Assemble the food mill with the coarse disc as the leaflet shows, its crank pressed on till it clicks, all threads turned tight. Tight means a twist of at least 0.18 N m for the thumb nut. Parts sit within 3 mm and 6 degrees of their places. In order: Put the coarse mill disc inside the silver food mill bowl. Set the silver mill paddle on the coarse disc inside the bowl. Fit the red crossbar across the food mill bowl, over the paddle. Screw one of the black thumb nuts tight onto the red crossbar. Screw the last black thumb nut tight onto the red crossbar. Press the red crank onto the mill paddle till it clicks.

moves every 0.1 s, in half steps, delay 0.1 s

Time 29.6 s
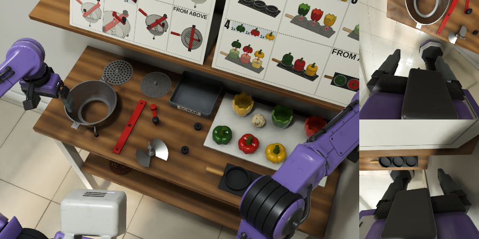C560 R597740362500600500597500478094e536676305 L403741402500600500597500478094e353701336

hold
R491512491
R476532478
R459558459
R444580444
R435592435
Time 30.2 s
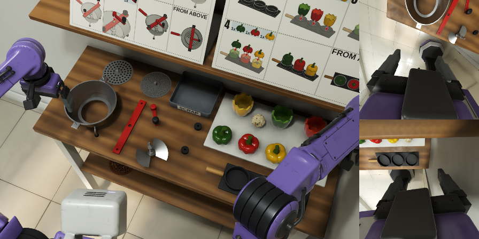C560 R593746358500600500597500478094e533674304 L403742402500600500597500478094e353701336

R431598431
R437590439e451490484
R448576448e461494489
R465550465
R482526479
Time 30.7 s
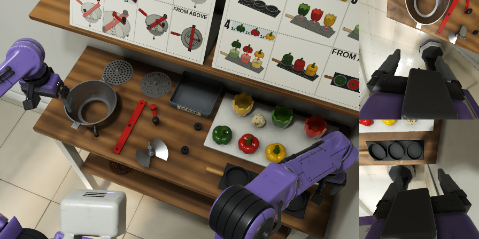C560 R580765345500600500597500478094e521671299 L403742402500600500597500478094e353701336

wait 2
R500500500
hold
R500502500
R500510500e498510500 L500508500e500510500
R500524500e498526500 L500524500e500524500
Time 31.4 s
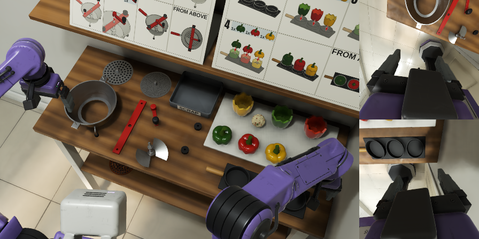C560 R579766344500600500597500478094e521671299 L403742402500600500597500478094e353701336

R500542500e498542500 L500544500e500542500
R500558500e502552502 L500560500e498554500
R500566500e504556504 L500566500e498558500
R500566500e502556504 L500564500e498558500
R500558500e500554502 L500556500e498556500
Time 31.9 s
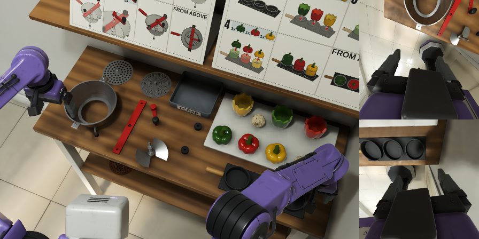C560 R579777344500600500597500478094e521681299 L403752402500600500597500478094e353711336

R500552500e498552498 L500550498e500554500
R500550500e500552498 L500552498e500554500
R500552500e500554498 L500552500e500554500
R500550500e498554498 L500552500e502554500
R500542500e496554494 L500542500e504550500
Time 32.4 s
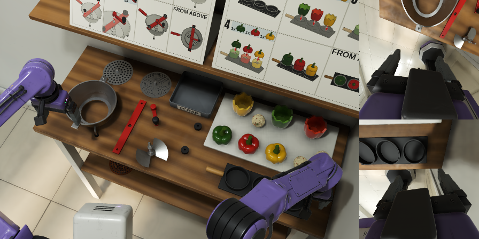C560 R579788344500600500597500478094e521693299 L403763402500600500597500478094e353723336

R500526500e496538494 L500528500e504534500
hold
hold
hold
hold
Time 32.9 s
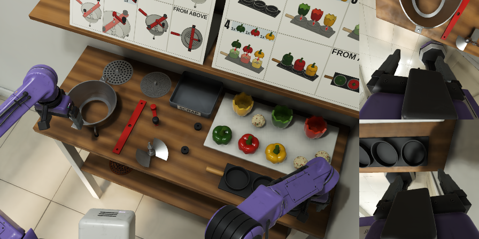C560 R579792344500600500597500478094e521697298 L403768402500600500597500478094e354727336

R500502500 B502500500
B512500500
B527500500
L502502506 B542500500
B550500500
